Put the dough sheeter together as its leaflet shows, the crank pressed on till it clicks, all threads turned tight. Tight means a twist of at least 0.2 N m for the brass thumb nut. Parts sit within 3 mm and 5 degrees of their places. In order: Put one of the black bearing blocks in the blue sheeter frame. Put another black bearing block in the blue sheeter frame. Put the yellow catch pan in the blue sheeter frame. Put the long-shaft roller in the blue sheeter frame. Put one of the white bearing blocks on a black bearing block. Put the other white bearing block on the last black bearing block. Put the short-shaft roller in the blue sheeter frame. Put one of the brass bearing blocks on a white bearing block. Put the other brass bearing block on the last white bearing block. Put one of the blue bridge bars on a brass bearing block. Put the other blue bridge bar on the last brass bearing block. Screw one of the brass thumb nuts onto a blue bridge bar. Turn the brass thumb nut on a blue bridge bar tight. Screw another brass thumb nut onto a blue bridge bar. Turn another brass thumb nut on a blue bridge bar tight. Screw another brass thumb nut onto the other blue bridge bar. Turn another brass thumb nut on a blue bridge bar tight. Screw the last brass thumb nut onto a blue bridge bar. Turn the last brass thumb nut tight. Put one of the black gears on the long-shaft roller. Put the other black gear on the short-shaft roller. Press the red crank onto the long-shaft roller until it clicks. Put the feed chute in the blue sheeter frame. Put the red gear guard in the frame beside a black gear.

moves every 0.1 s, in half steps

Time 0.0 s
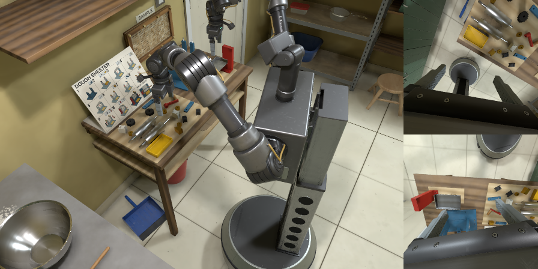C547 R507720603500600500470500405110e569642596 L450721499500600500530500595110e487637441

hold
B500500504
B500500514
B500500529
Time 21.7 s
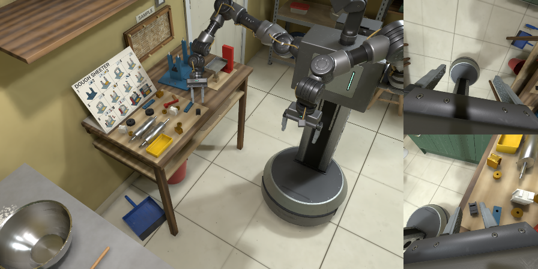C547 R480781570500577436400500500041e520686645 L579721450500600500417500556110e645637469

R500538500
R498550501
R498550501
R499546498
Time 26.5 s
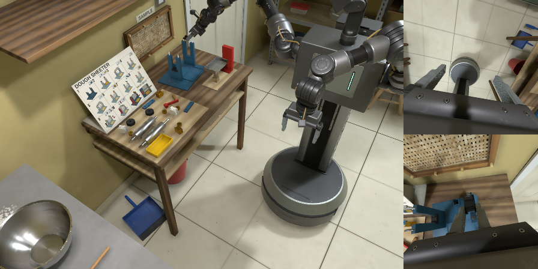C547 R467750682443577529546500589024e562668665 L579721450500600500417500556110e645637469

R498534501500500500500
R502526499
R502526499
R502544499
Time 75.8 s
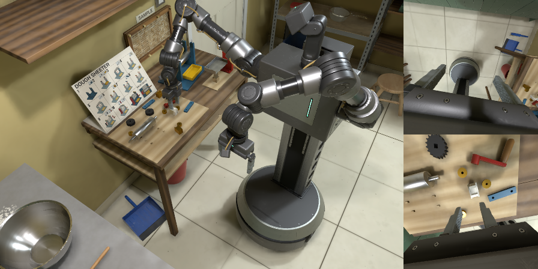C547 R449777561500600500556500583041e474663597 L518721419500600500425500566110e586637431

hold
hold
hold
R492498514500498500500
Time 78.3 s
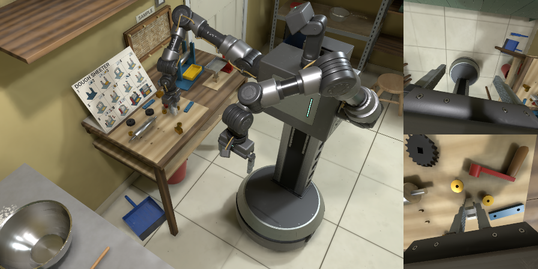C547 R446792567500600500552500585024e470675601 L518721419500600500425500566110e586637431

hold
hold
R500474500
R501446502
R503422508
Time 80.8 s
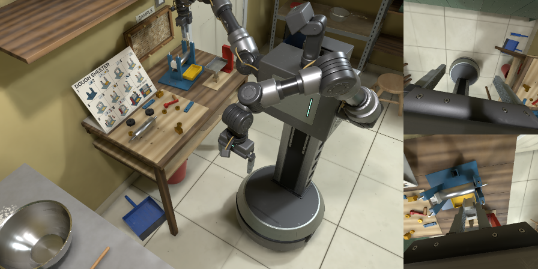C547 R464740676501600500547500588024e505655620 L518721420500600500425500566110e586637431

R509498563502496503500
R504498533
hold
hold
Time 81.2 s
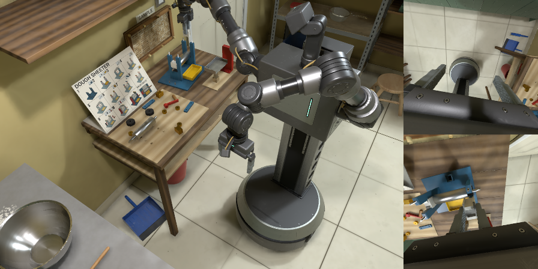C547 R465740682500600501546499589024e504661622 L518721419500600500425500566110e586637431

hold
hold
hold
R500522500498500501500
R501542502
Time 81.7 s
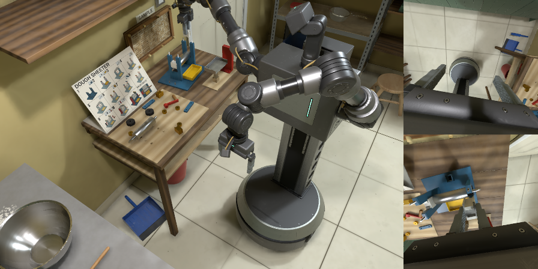C547 R465741682500600500546500589024e504661623 L518721419500600500425500566110e586637431

R501542502498500501500
R501532502
R500524500
R502522499
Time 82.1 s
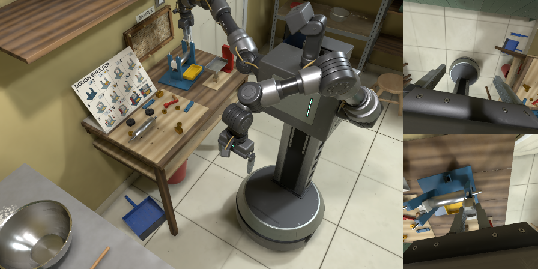C547 R465749683500600499546501589024e504665625 L518721420500600500425500566110e586637431

R502532499
R500544500
R500556500
R501560502
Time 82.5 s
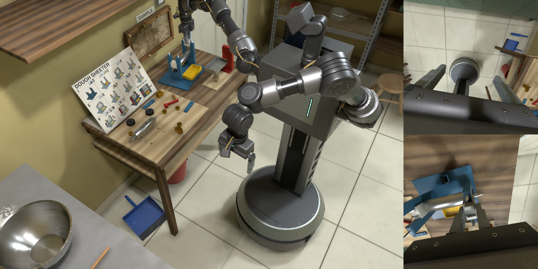C547 R465758683500600499546501589024e504670628 L518721419500600500425500566110e586637431

R502554499
R502542499
R502532499
R500522500
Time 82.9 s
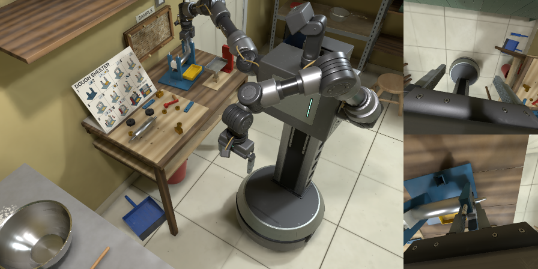C547 R465768683500600499546501589024e504675630 L518721419500600500425500566110e586637431

R500510500
hold
hold
R500502500500500500513
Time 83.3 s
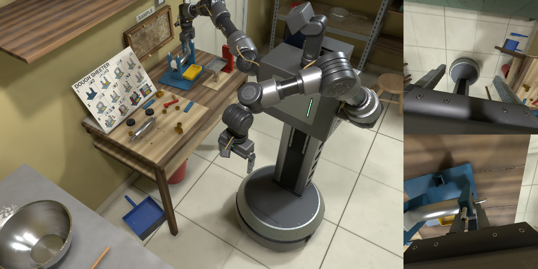C547 R465769683500600500546501589024e504676630 L518721419500600500425500566110e586637431

hold
hold
hold
R502484499
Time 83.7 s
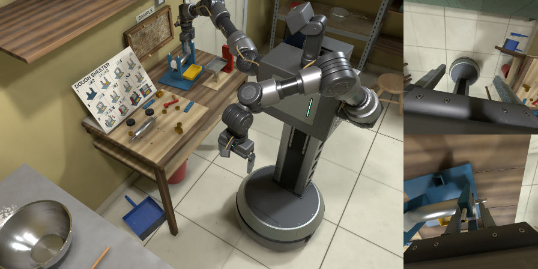C547 R465769683500600499546501589037e504676630 L518721420500600500425500566110e586637431

R502456499
R502420499
R502388499
R492388476500508500500
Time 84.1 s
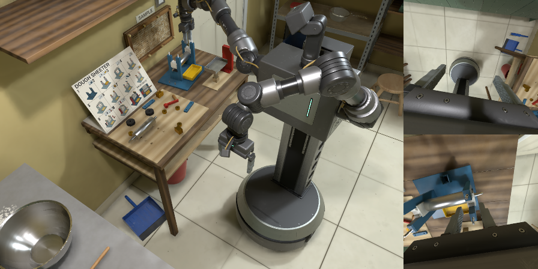C547 R465751682500600500546500589037e504667627 L518721420500600500425500566110e586637431

R476416435500522500500
R459452398498534501522
R453480381500540500500
R451496373499542498500
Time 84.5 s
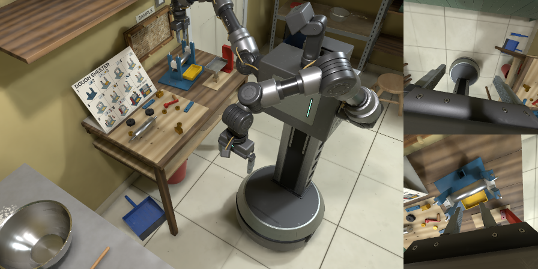C547 R457742661499600501567500574047e507654619 L518721419500600500425500566110e586637431

R449502371497544499500
R451504373498544501500
R451508370498544501500
R452512372500542500500
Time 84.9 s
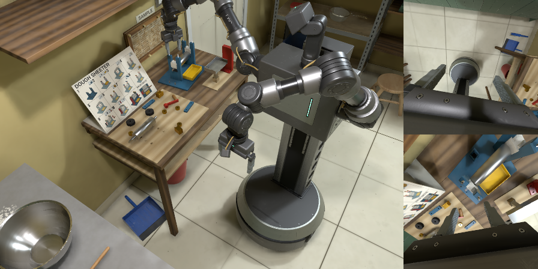C547 R446743634499600500587501550059e506651617 L518721419500600500425500566110e586637431

R451516373499542498500
R451524373497542499500
R451530373498542501500
R453534376498542501500
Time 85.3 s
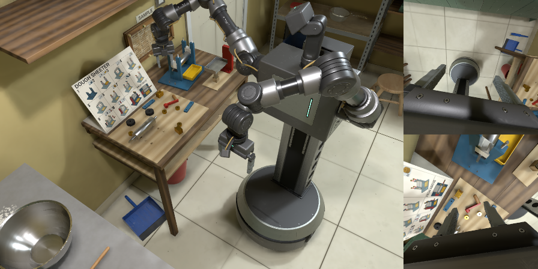C547 R436748607499600500598500521059e497655614 L518721419500600500425500566110e586637431

R453540376498542501500
R452544379500542500500
R453548381500540500500
R456550386498538501500
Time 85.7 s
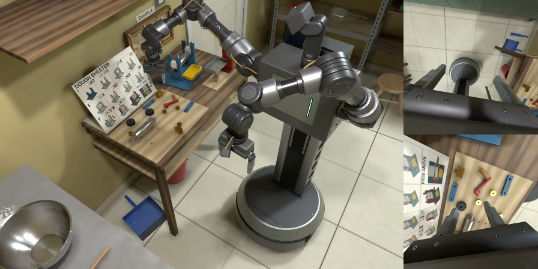C547 R426758582500600501600500492059e481665608 L518721419500600500425500566110e586637431

R460548395498536501500
R461546401498534501500
R464544405498532501500
R463546407498532501500e447514420
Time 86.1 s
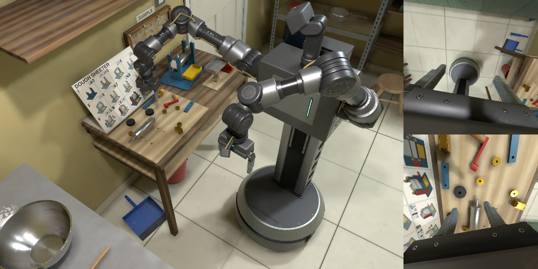C547 R418768562500600500594500467059e467675596 L518721420500600500425500566110e586637431

R463548403498532501500e450494399
R460550395498534501500
R463544403498530501500
R473534427498522501500
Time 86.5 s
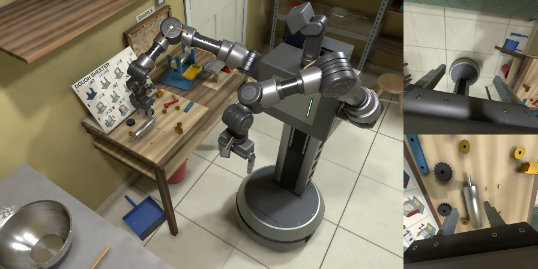C547 R411778542501600501584500446059e457677574 L518721419500600500425500566110e586637431

R483518459498512501500
R494506483
hold
hold
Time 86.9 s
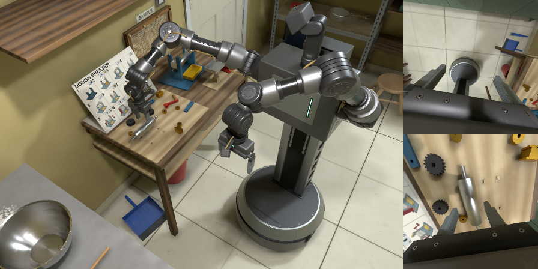C547 R410780538501600500582500443059e455678569 L518721420500600500425500566110e586637431

hold
R499518498
R500538500
R501548502
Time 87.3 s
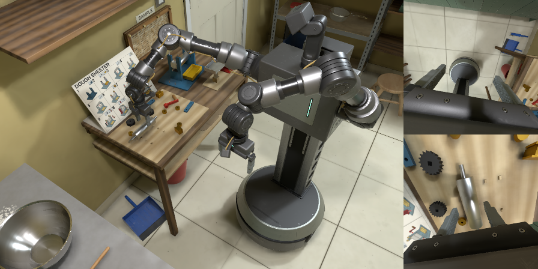C547 R410785538501600500582500443059e454681568 L518721419500600500425500566110e586637431

R498548501
R500546500
R502538499
R502522499
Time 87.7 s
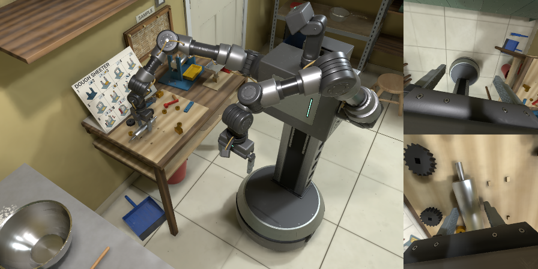C547 R410794538501600500583500444059e452686566 L518721419500600500425500566110e586637431

R500508500499500503500
hold
R500498500500500500460
R500498500500500500460
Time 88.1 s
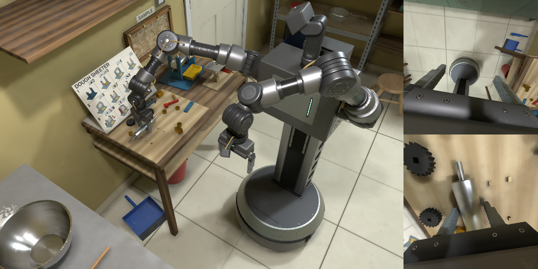C547 R410794538500600500583500444059e452687567 L518721420500600500425500566110e586637431

R500500500500500500460
R500500500500500500460
R500500500500500500460
R500500500500500500490
R500500500500500500490
R500500500500500500490
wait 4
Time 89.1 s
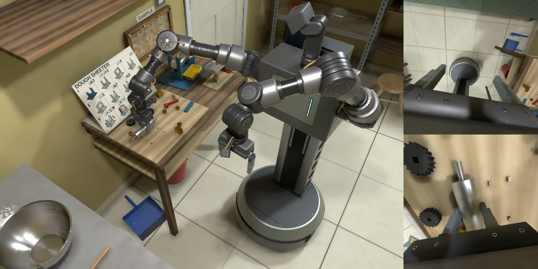C547 R410794538500600500583500444043e452687567 L518721419500600500425500566110e586637431

R500472500
R501444502
R505418508
R511404521
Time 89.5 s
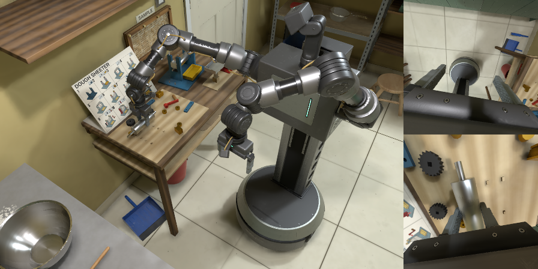C547 R410783540500600500583500444043e454681570 L517721419500600500425500566110e586637431

R520398547
R528400570500498500500
R534406587500496500500
R536408595
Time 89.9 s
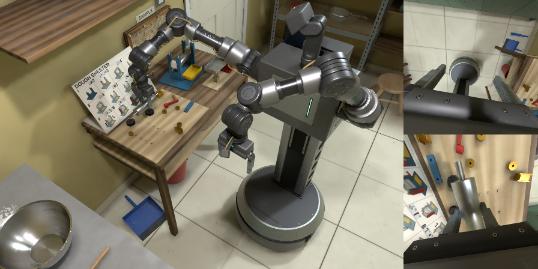C547 R415764555499600500584500445043e463672586 L517721420500600500425500566110e586637431

R540416600500498500500e560462580
R542424604500496500500e566454567
R543436610e571446557
R545446613502498499500e574448550
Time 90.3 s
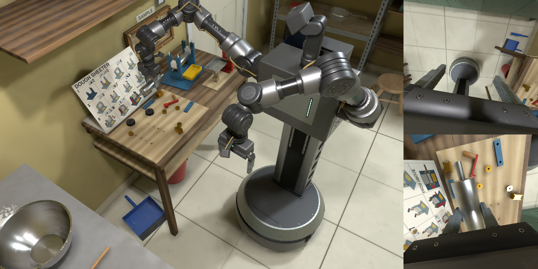C547 R423750577500600499585500447043e476664601 L518721419500600500425500566110e586637431

R546456622502498499500e574458550
R547466624500496500500e573468549
R547474624
R547478624503498501500
